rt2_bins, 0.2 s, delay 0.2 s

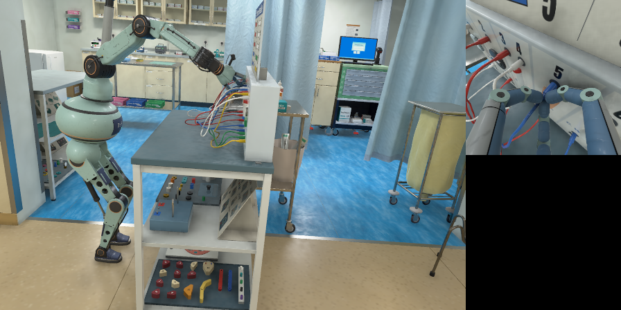R 710 -173 1096, 69 52 -51, 36 -85 -38, 5, tips 0 -10 132, 11 6 130, -8 6 133. Base. Camera 668 -1878 1336, 2 94 -33, 100 1 7

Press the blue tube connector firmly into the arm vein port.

0 132 128 128 128 128 128 255 128 128 128 128 128 128 128 128 128 128 128 128
